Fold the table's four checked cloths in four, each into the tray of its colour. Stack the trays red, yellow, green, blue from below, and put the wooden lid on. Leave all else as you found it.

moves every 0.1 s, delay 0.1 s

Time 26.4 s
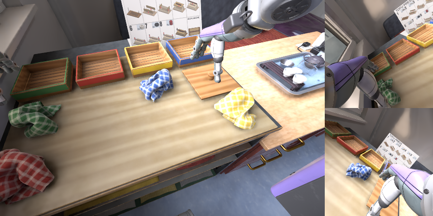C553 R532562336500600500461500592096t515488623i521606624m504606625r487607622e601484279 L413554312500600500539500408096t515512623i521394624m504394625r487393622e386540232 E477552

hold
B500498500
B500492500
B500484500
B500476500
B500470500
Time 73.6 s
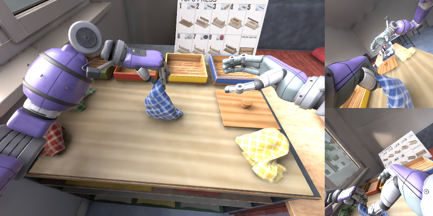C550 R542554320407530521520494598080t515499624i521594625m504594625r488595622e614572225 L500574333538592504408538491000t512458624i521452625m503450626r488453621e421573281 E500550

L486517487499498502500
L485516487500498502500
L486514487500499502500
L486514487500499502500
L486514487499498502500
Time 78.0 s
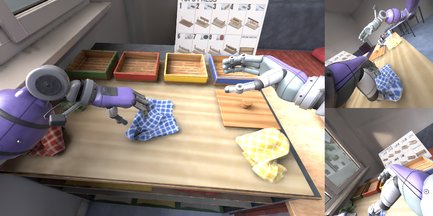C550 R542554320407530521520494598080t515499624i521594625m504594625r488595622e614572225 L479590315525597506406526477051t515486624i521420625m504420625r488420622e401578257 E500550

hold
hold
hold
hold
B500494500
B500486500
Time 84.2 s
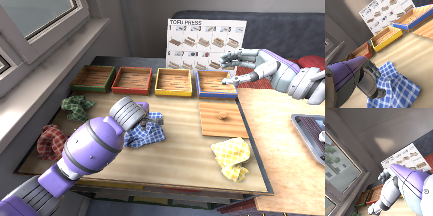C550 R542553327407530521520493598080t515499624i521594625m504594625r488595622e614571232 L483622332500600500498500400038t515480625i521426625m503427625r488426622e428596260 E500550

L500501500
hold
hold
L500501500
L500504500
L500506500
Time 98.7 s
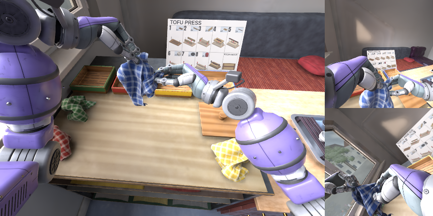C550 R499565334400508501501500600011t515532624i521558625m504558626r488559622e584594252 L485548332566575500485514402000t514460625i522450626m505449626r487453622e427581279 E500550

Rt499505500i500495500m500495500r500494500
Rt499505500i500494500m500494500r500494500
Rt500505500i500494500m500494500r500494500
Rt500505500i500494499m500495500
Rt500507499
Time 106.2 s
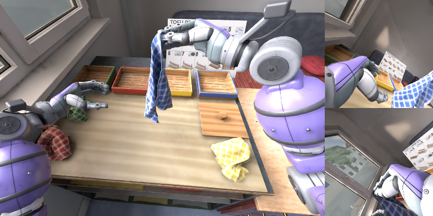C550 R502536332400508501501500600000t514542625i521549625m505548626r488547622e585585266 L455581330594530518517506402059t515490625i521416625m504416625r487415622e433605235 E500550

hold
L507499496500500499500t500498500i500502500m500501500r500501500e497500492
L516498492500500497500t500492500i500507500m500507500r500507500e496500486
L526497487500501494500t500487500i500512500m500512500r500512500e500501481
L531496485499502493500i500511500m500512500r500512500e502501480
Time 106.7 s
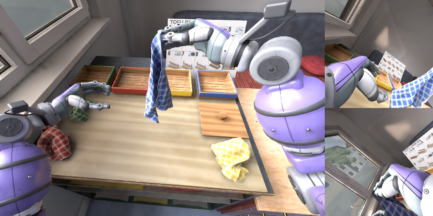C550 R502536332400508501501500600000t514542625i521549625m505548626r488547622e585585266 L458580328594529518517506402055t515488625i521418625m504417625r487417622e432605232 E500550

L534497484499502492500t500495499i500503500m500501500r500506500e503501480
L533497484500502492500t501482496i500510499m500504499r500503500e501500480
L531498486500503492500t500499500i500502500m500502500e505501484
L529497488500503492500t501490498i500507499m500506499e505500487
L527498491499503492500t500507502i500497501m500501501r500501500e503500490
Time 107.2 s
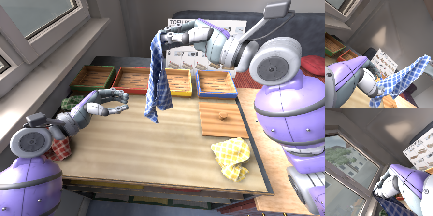C550 R502536332400508501501500600000t514542625i521549625m505548626r488547622e585585266 L474578321598516515514503401024t515470623i521432625m504428625r488428622e433605222 E500550

L524499494499502493500t500505501e503501493
L521500496500501495500e501501496
L519501498500501497500e498500499
L517501500e500500501
L517500501e505501502
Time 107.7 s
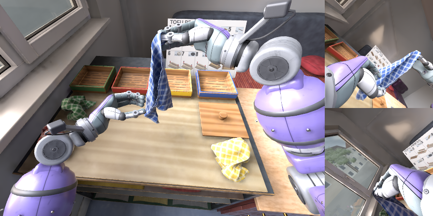C550 R502536332400508501501500600000t514542625i521549625m505548626r488547622e585585266 L486577317599506511511501401032t515476624i521430626m504429626r488429622e434605219 E500550

L517500500e506501502
L515500500e503501502
L513500500e500500502
L513500500e499500502
L511500500
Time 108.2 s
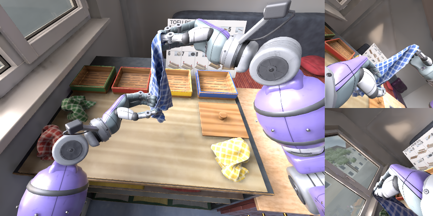C550 R502536332400508501501500600000t514542625i521549625m505548626r488547622e585585266 L494577317599506511511500401032t515476624i521430626m504429626r488429622e435606220 E500550

L509501500
L506500500e501501501
L504501500e495500501
hold
hold
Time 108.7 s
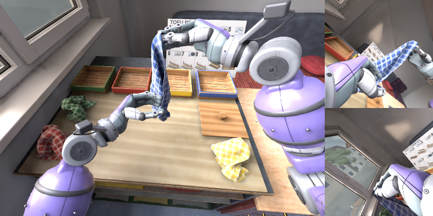C550 R502536332400508501501500600000t514542625i521549625m505548626r488547622e585585266 L498578317599506511511500401032t515476624i521430626m504429626r488429622e435606221 E500550

hold
hold
hold
hold
hold
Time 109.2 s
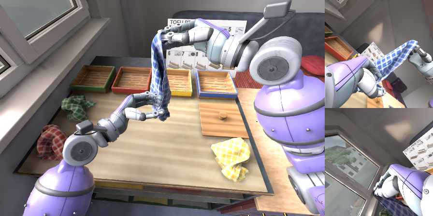C550 R502536332400508501501500600000t514542625i521549625m505548626r488547622e585585266 L499578317599506511511500401032t515476624i521430626m504429626r488429622e435606221 E500550

hold
hold
hold
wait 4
L501500501
L502500501
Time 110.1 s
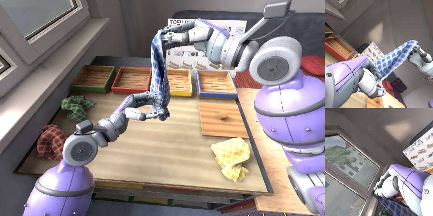C550 R502536332400508501501500600000t514542625i521549625m505548626r488547622e585585266 L499578317599506511511500401032t515476624i521430626m504429626r488429622e435606221 E500550

L504501501
L506502502
L506502502e501500502
L506502502e497499503
L504502501e493499503
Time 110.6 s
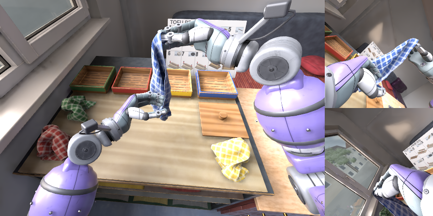C550 R502536332400508501501500600000t514542625i521549625m505548626r488547622e585585266 L501578318599505511511500401032t515476624i521430626m504429626r488429622e436606222 E500550

L503502501e493499503
L502501501
hold
hold
hold
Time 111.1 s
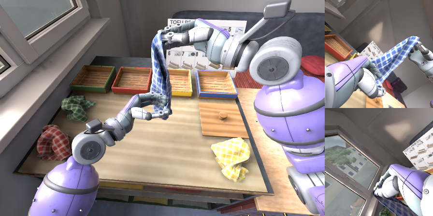C550 R502536332400508501501500600000t514542625i521549625m505548626r488547622e585585266 L502579318599506511511500401032t515476624i521430626m504429626r488429622e434606223 E500550

Lt500497500i500504500m500504500r500503500
Lt500495500i500506500m500506500r500505500
Lt500495500i500506500r500505500
Lt500495500i500507500m500506500r500505500
Lt500496500i500506500m500506500r500505500
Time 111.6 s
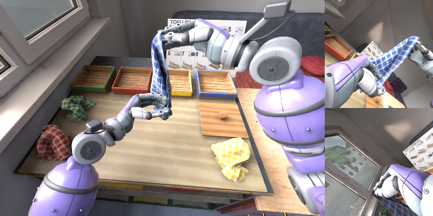C550 R502536332400508501501500600000t514542625i521549625m505548626r488547622e585585266 L502579318599506511511500401023t515472624i521435626m504434626r488433622e434606223 E500550

Lt500496500i500507500m500506500r500505500
Lt500496500i500507499m500506499r500505500
Lt500496500i500507499m500506499r500505500
Lt500496500i500506500m500506500r500505500
Lt500495500i500505500m500505500r500506500
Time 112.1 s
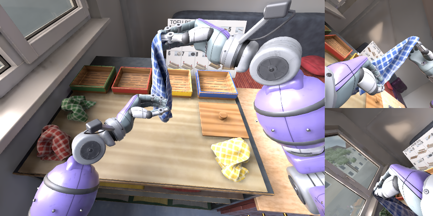C550 R502536332400508501501500600000t514542625i521549625m505548626r488547622e585585266 L502579318599506511511500401007t515467624i521445625m504443625r488441622e434606223 E500550

Lt499495500i500505500m500505500r500506500
Lt499495500i500506499m500506500r500506500
Lt500495500r500506500
Lt500493500m500505500r500505500
Lt501488497i500506498m501504498
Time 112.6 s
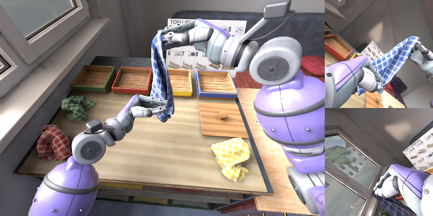C550 R502536332400508501501500600000t514542625i521549625m505548626r488547622e585585266 L502579318599506511511500401000t515463625i521450626m504449626r487449622e434606223 E500550

Lt503471488i498515493m501509495
Lt505457476i497524487m502515491
Lt506453472i495527485m502516490
Lt506457474m502514492
Lt506459475
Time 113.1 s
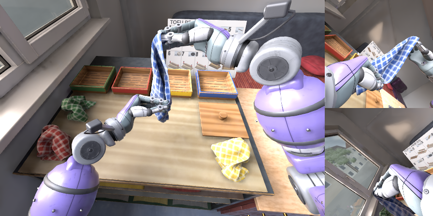C550 R502536332400508501501500600000t514542625i521549625m505548626r488547622e585585266 L502579318599506511511500401000t515458624i522450626m503453625r487453622e434606223 E500550

hold
hold
hold
hold
hold
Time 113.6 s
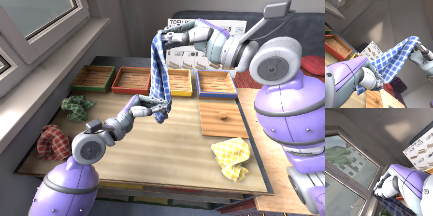C550 R502536332400508501501500600000t514542625i521549625m505548626r488547622e585585266 L502579318599506511511500401000t515457624i522450626m504453625r487453622e434606223 E500550

hold
hold
hold
hold
hold
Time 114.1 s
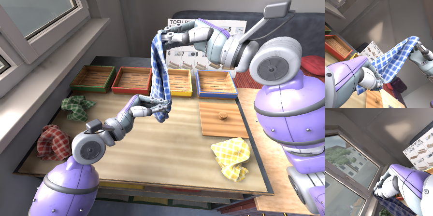C550 R502536332400508501501500600000t514542625i521549625m505548626r488547622e585585266 L502579318599506511511500401000t515457624i522450626m504453625r487453622e434606223 E500550

hold
hold
hold
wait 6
R501501501500501499500 L496500501501500503500
R503501501500502498500 L492499502502499507500
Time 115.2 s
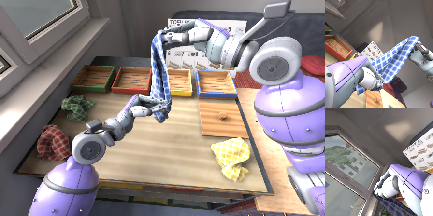C550 R502536332400508501501500600000t514542625i521549625m505548626r488547622e585585266 L502579318599506511511500401000t515457624i522450626m504453625r487453622e434606223 E500550

R504503502501503497500 L486498504503499512500
R506504502501503496500 L482497505504499515500
R506506502500503496500 L480497506505499516500
R507507501500503495500 L479496507505499517500
R508509500501504495500 L478495507505499517500
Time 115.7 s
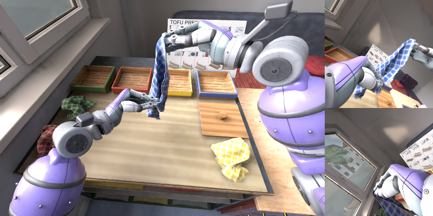C550 R505538333401514506506499600000t514542625i521549625m505548626r488547622e587584265 L494579321595527514512510401000t515456624i522449626m504453625r487453622e428604227 E500550

R510509500501504495500 L477494508505499517500
R510511500500504495500 L478492508505499517500
R510513499500503495500 L478490509505499517500
R508514499500503496500 L479489509505499517500
R507515499501504496500 L479488509505499517500
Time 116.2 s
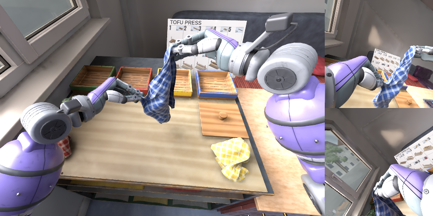C550 R510544333403523512512498599000t514542625i521549625m505548626r488547622e590584261 L482576326583553519509522403000t515456624i522449626m504453625r487453622e416599236 E500550

R505517499501504495500 L481486509505499517500
R504517498500503495500 L483486509504499517500
R503518498500503495500 L484485510505499517500
R502518498500504495500 L486486510505499517500
R501517499501504495500 L487487509505499517500
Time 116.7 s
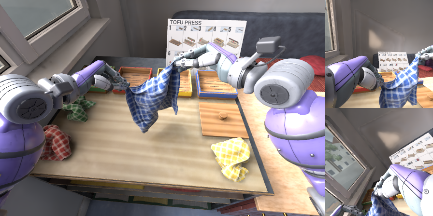C550 R512552333406530518517496598000t514542625i521549625m505548626r488547622e592586255 L473570330565572526503531405000t515456624i522449626m504453625r487453622e407590246 E500550

R499516499500503495500 L489488509504499517500
R497515500500503495500 L491488508505499517500
R496515500500504496500 L492489508505499516500
R496512500501503496500 L494492506504499513500
R497508500501502497500 L496494504503499510500
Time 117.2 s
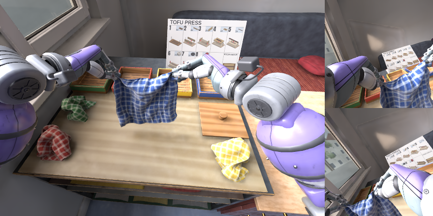C550 R511562333411538525524493597000t514542625i521549625m505547626r488547622e590590252 L466564335539586534493540409000t515456624i522449626m504454625r487453622e402582257 E500550

R498504500 L498497502
hold
hold
hold
hold
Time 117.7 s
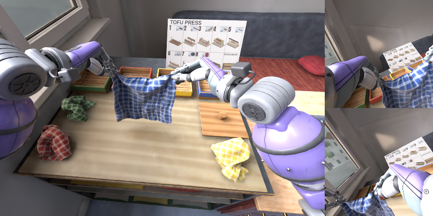C550 R511563333412540526525492597000t514542625i521549625m505547626r488547622e589591251 L465563336533587536491541409000t515456624i522449626m504454625r487453622e402579259 E500550

hold
hold
hold
hold
hold
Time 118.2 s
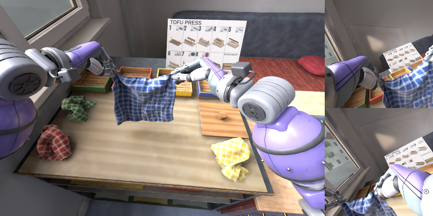C550 R511563333412540526525492597000t514542625i521549625m505547626r488547622e589591252 L465563336533587536491541409000t515456624i522449626m504454625r487453622e402579259 E500550

hold
hold
hold
hold
hold
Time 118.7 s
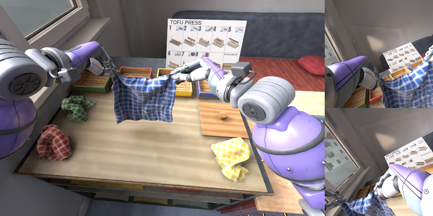C550 R511563333412540526525492597000t514542625i521549625m505547626r488547622e589591252 L465563336533587536491541409000t515456624i522449626m504454625r487453622e402579259 E500550

hold
hold
hold
hold
hold
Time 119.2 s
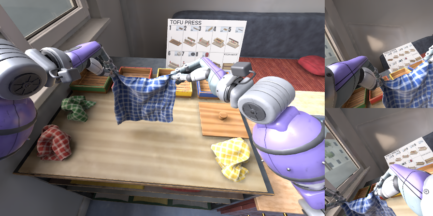C550 R511563333412540526525492597000t514542625i521549625m505547626r488547622e589591252 L465563336533587536491541409000t515456624i522449626m504454625r487453622e402579259 E500550

hold
hold
hold
hold
hold
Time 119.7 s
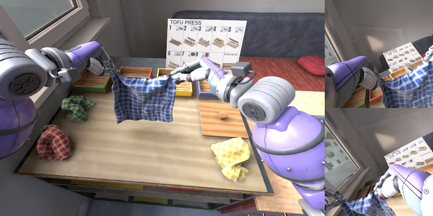C550 R511563333412540526525492597000t514542625i521549625m505547626r488547622e589591252 L465563336533587536491541409000t515456624i522449626m504454625r487453622e402579259 E500550

hold
hold
hold
R502500500 L499500500
R503500500 L497500500
R504500500 L496500501
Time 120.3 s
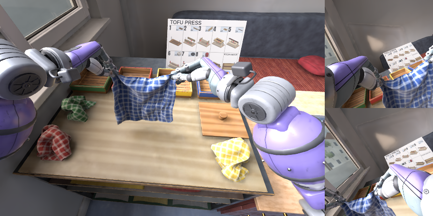C550 R511563333412540526525492597000t514542625i521549625m505547626r488547622e589591251 L465563336533587536491541409000t515456624i522449626m504454625r487453622e402579259 E500550

R504500499 L496500501
R504500499 L497500500
R503500500 L497500500
R502500500
hold
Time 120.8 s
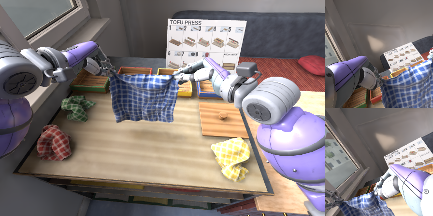C550 R513563333412540526525492597000t514542625i521549625m505547626r488547622e590590250 L463563337533587536491541409000t515456624i522449626m504454625r487453622e401579258 E500550

hold
hold
hold
hold
hold
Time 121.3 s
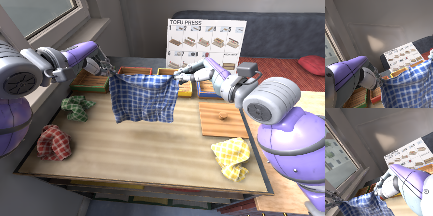C550 R513563333412540526525492597000t514542625i521549625m505547626r488547622e591590250 L463563337533587536491541409000t515456624i522449626m504454625r487453622e401579258 E500550

hold
R500505501 L500505501
R500510502 L500510502
R500517504 L500517504
R500520506 L500520505
R501522508 L500522507
